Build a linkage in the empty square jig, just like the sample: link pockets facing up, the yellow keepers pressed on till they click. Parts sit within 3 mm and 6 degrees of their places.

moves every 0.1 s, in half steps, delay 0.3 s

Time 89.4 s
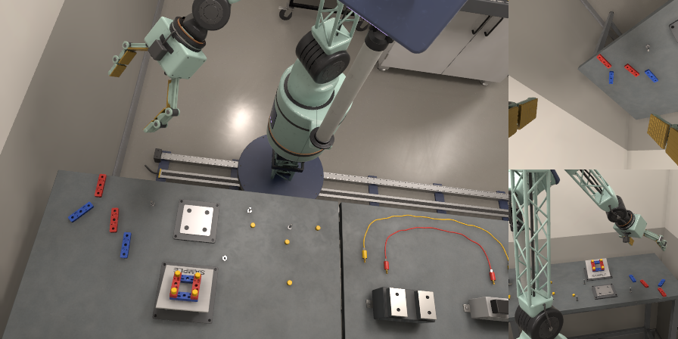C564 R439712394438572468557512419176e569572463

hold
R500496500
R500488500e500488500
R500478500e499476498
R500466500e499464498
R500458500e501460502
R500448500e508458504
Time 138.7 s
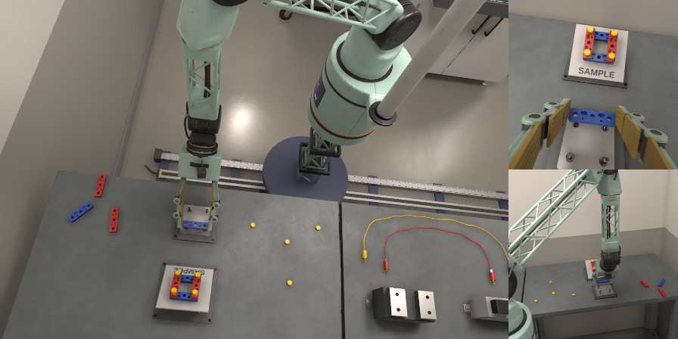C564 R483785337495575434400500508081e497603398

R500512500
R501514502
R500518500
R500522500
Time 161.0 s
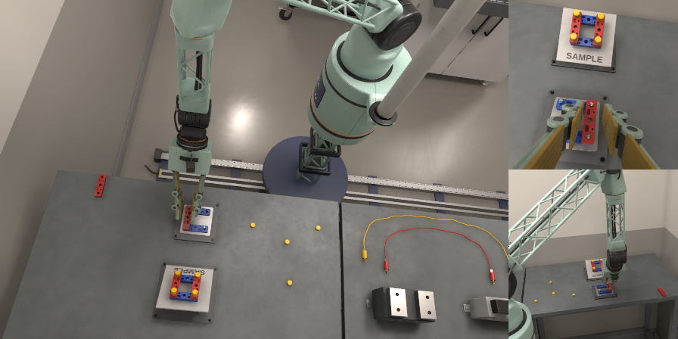C564 R475786345493580440401500512036e495602403

R434500522501540502500
R435500524502540503500
R435500524502540503500
R435502524502540503500
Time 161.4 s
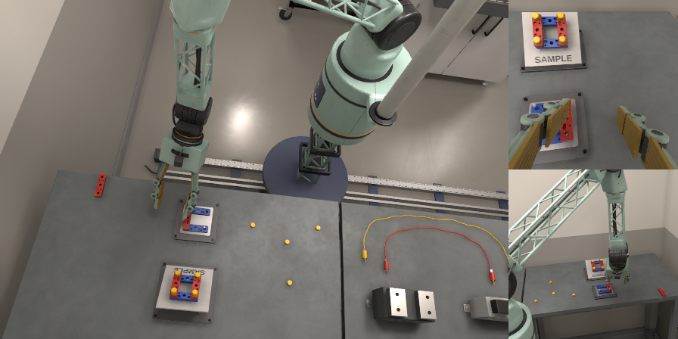C564 R463784349480580443406501535091e495600405

R435502524502540503500
R437502523502540503500
R434502522502540503500
R434502522502540503500
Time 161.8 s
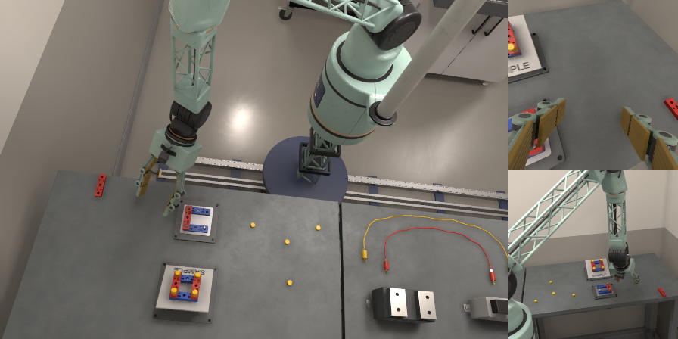C564 R449785354465580451420502560098e495601404

R437500523502542503500
R437500523502542503500
R437502523504540502500
R434504522504540502500
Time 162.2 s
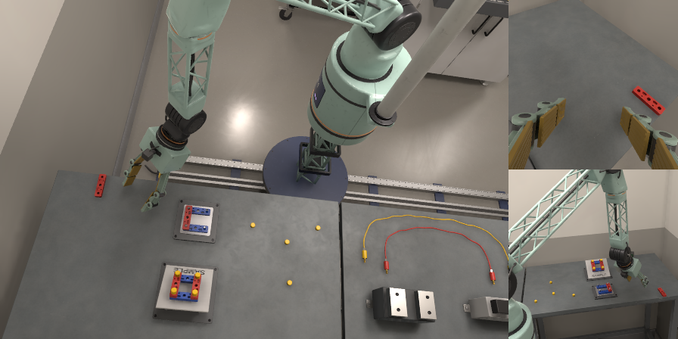C564 R435785359453580462439502579098e495602402

R434504522504542505500
R437506523504542505500
R440508523504540502500
R441512522504538502500
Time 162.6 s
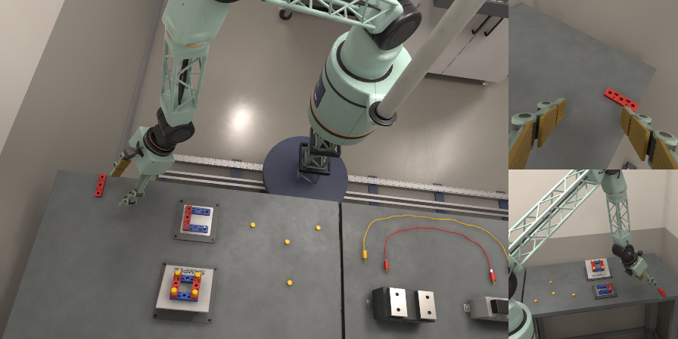C564 R421785364445580477464502593098e495604399

R446518518502534503500
R461526515502526503500
R476528511502516503500
R488520504
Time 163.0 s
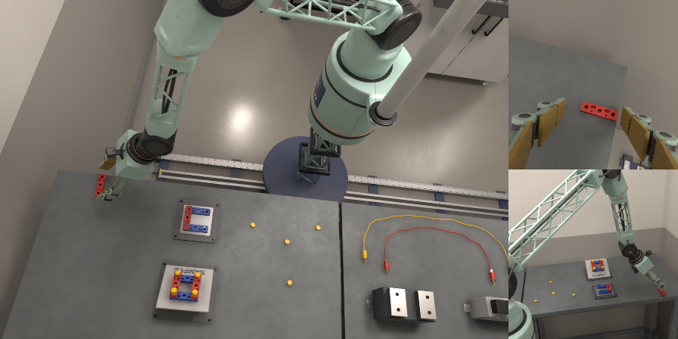C564 R408787369441580494492501600098e494609395

R497506500
hold
hold
R498510501
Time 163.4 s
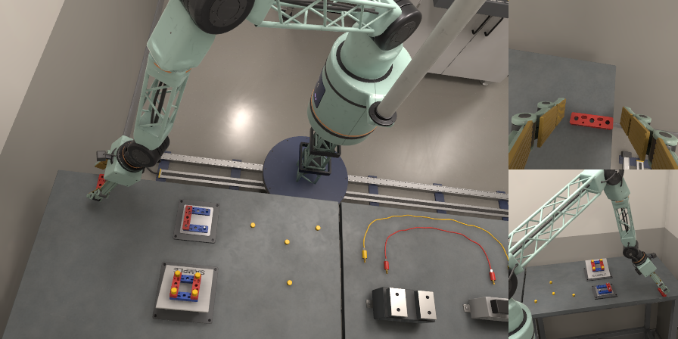C564 R401792371440580502505501600098e492616393

R498518501
R498524501
R500524500
R500516500
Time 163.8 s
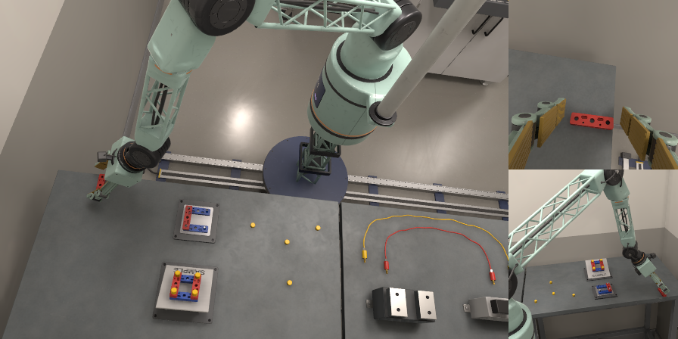C564 R402793371440580503505500600098e492616392

R500510500
R500504500
hold
hold
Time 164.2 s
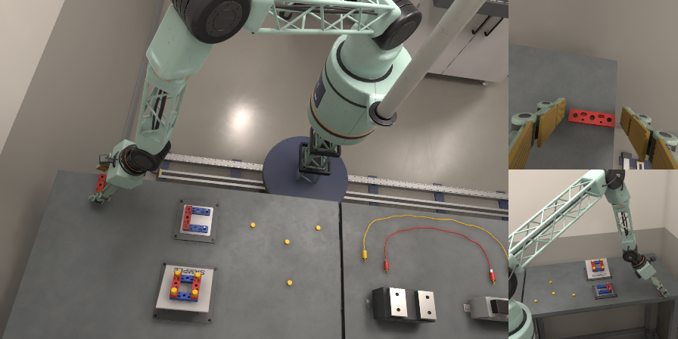C564 R402797371439580503505500600098e490620391

R500500500500500500460
R500500500500500500460
R500500500500500500460
R500500500500500500460
R500500500500500500460
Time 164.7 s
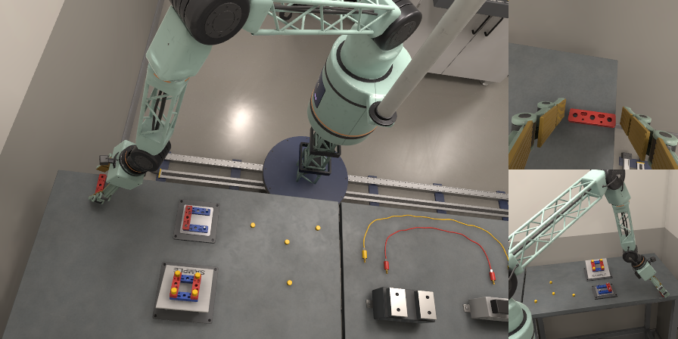C564 R402798371439580503505500600098e490621391

R500500500500500500490
R500500500500500500490
R500500500500500500490
hold
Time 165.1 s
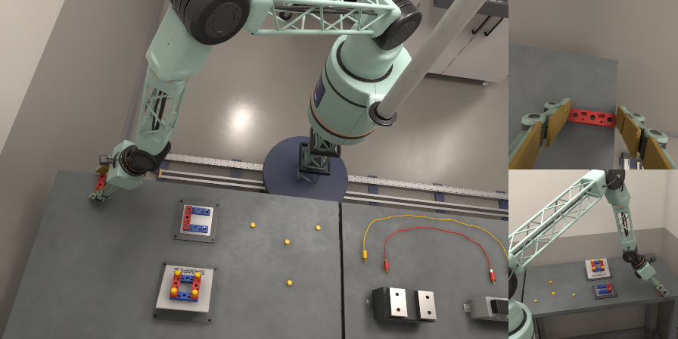C564 R402798371439580503505500600081e490621391

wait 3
R504478499500496500500
R510458497500490500500
R522452493500478497500
R530462490500468497500
R536474491499464498500
R537480489497462500500
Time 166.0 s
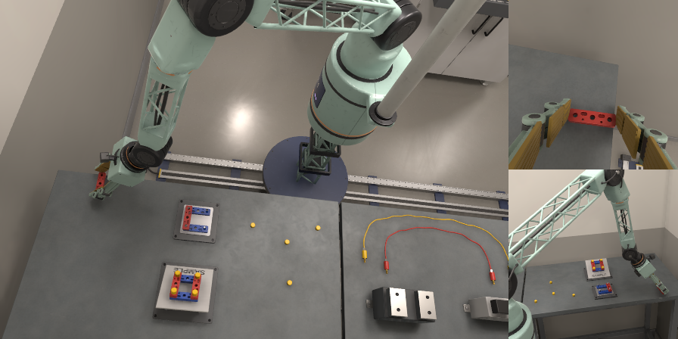C564 R403792371439579499499500600081e491617392

R536486488499462498500
R536490488499460498500
R539494488498460497500
R540496490498460497500
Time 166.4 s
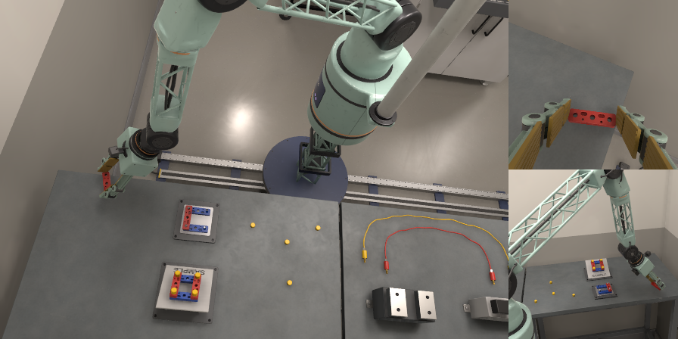C564 R411786368441579484473499596081e493608398

R539496488498460497500
R539496488498458497500
R539498488498458497500
R539500488498458497500
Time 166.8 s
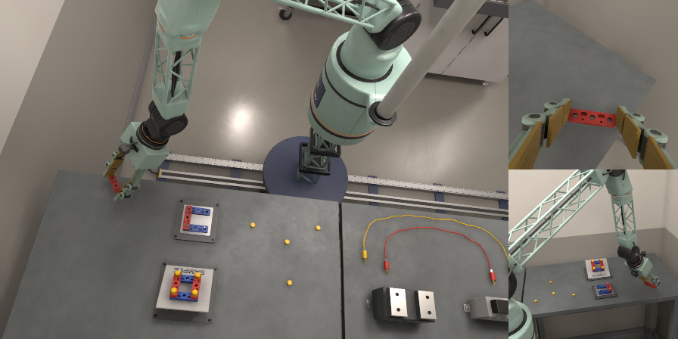C564 R419785366448580470447498585081e492604405

R539500488495460496500
R539500488495460496500
R539500488498458497500
R539500488498458497500
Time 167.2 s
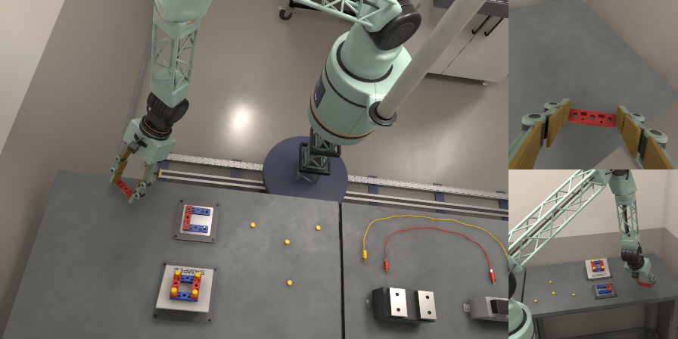C564 R427784363459580456425498566081e490603411

R539500488498458497500
R537500489498460497500
R537500489499460498500
R539500488499460498500
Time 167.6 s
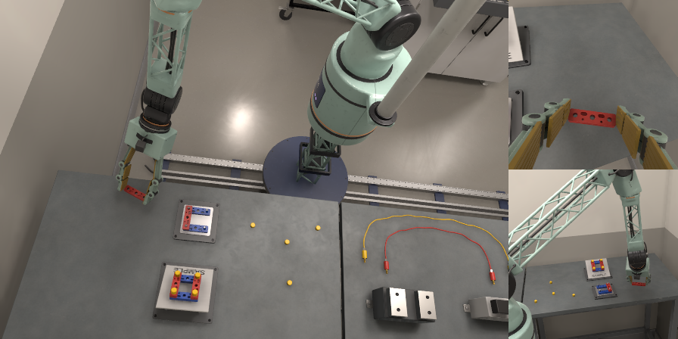C564 R436784361474580446409499542081e488603417

R539500488499460498500
R539500488499460498500
R537500489500460497500
R536498488500460497500
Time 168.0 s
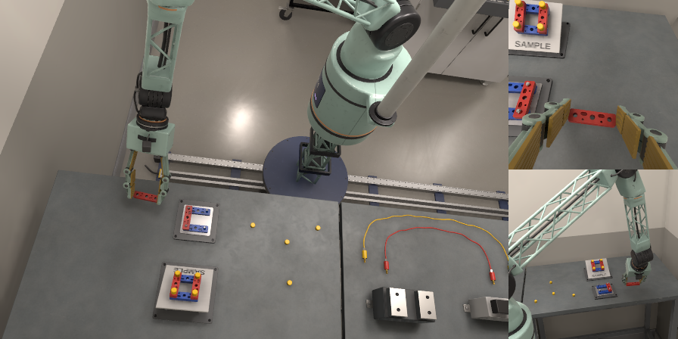C564 R444784358490580440401499514081e486604420

R538498487500460497500
R538500487499460498500
R538500487499460498500
R538498487499460498500
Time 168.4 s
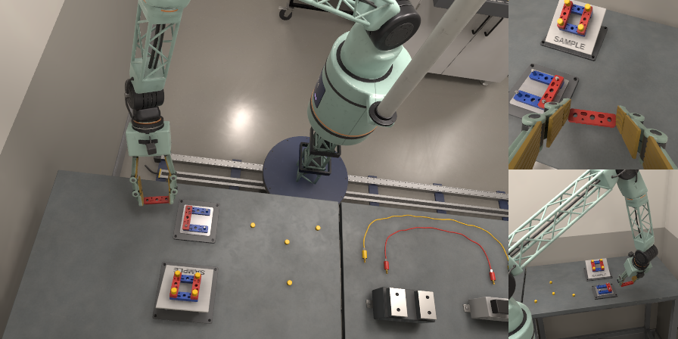C564 R452783355508580441401499485081e485605420

R538498487499462498500
R539500488500462497500
R538500487500462497500
R538498487499460498500
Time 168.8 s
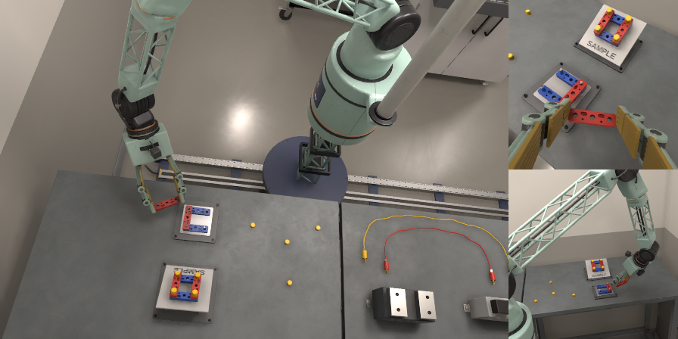C564 R460783353525580446410499457081e485608417

R539498485500460500500
R539498485500462500500
R539500485502462499500
R538500487502462499500
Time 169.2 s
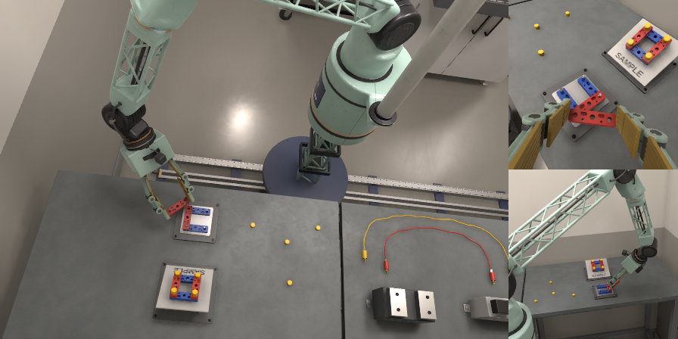C564 R469783350540580455426499433081e485611411

R538500487500462497500
R539500485499460498500
R538500487500460500500
R539502485502462499500
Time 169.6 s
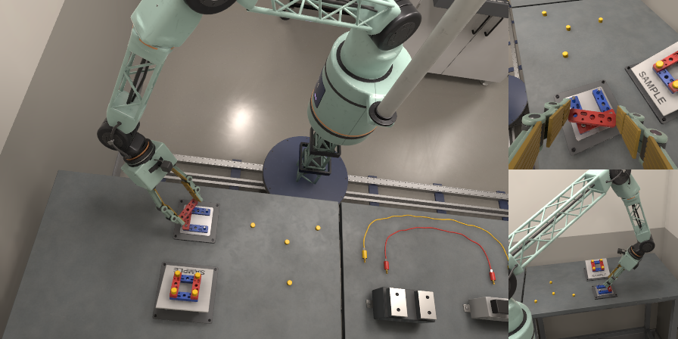C564 R477783347551580469448500415081e488613403

R538504487502464499500
R534506489502466499500
R526508491500474500500
R518512494500482500500
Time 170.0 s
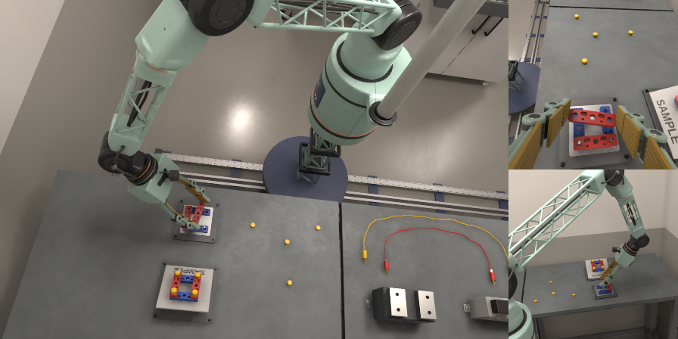C564 R485783345558580485475500403081e491616393

hold
R502504499
hold
hold
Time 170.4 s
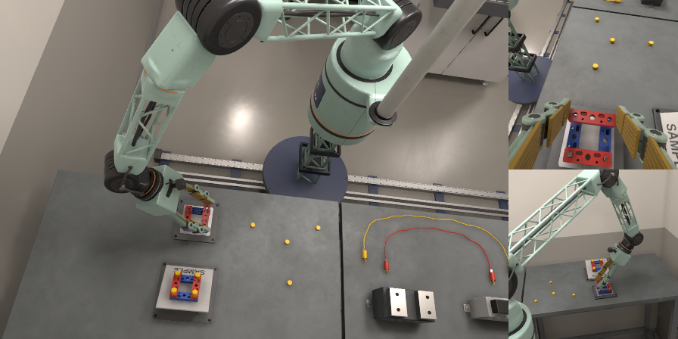C564 R490785343560580496492500400081e495620384

R500504500
R499510498
R499514498
R500514500
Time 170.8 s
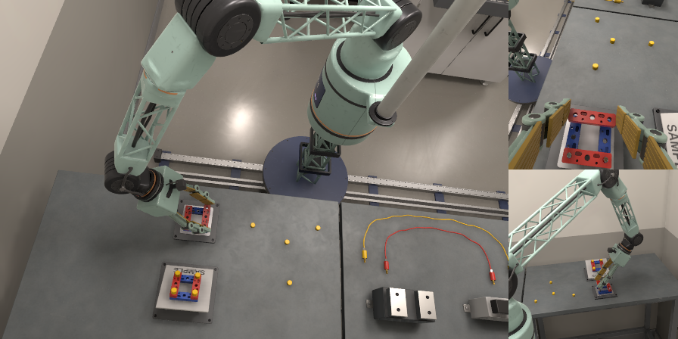C564 R490785343560580495492500400081e495620384

R501516502
R500518500
R500520500
R500518500
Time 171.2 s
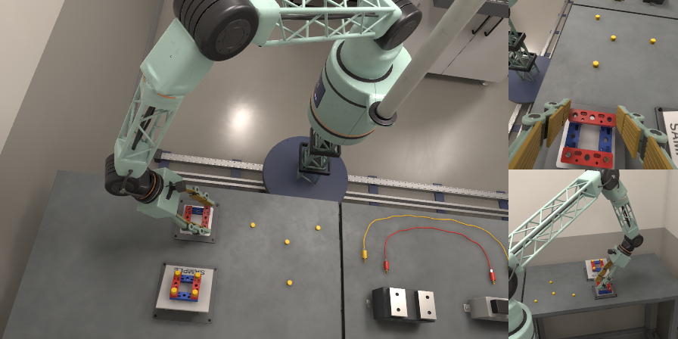C564 R490788343561579495492500400081e494623384

hold
hold
R500502500
hold
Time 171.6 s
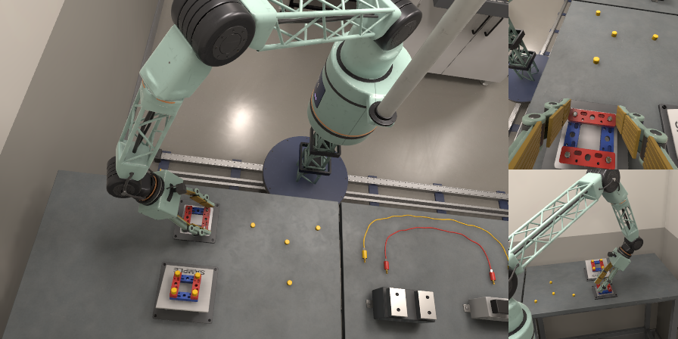C564 R490792343561579495492500400081e493626383

hold
R500502500500500500514
hold
hold
hold
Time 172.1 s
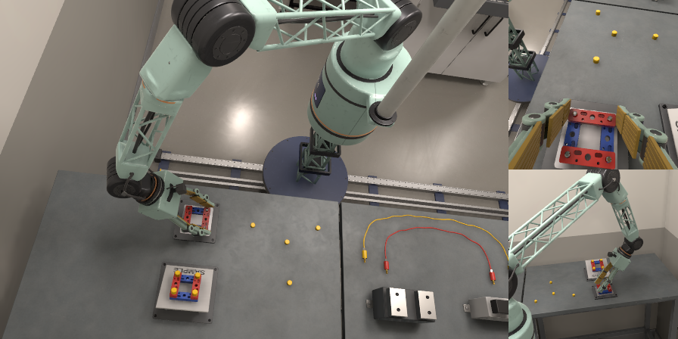C564 R490792343560580495492500400081e493626383

hold
hold
R503482500
R510466500500502500460
R534468499500506503460
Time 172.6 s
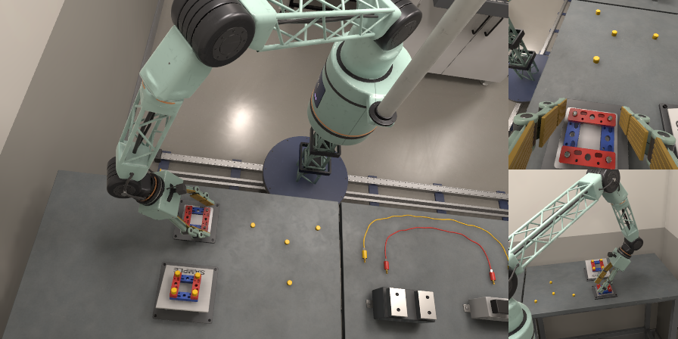C564 R490792343560580495492500400095e493626383

R562480499500512503460
R586488498500516503460
R596490498501520504461
R603496497502522503500
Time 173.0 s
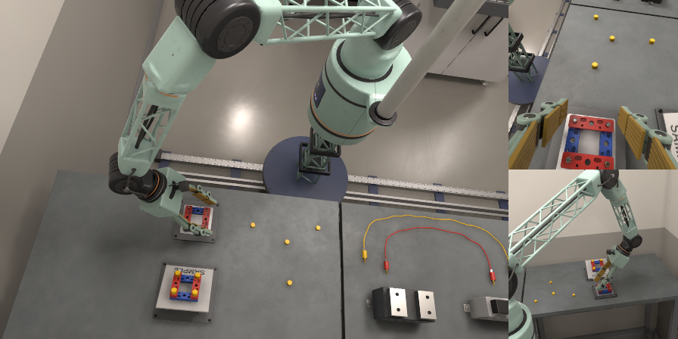C564 R493787343560580494490500401083e495620384

R603498497501520502500
R603498497501520502500
R603498497501520502500
R605498496501520502500
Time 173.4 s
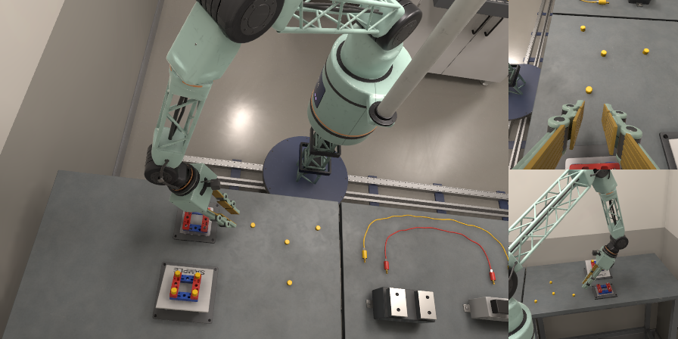C564 R514786342555582486475500403030e504608382

R602500496502520503500
R602498496501520502500
R603498497501520502500
R598500497501520502500
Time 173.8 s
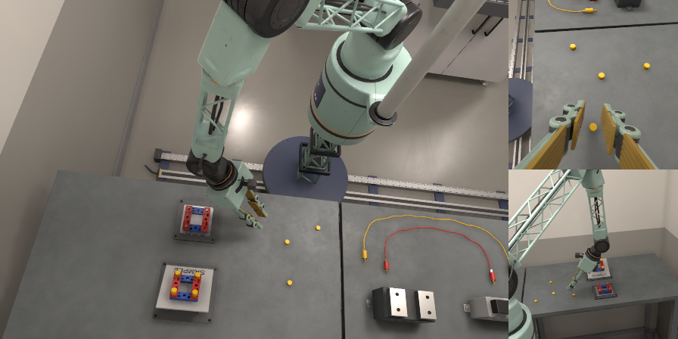C564 R536786342550584478461500408030e514600377

R598498497503520500500
R596500498503518500500
R595504496501518502500
R590510497501518502500
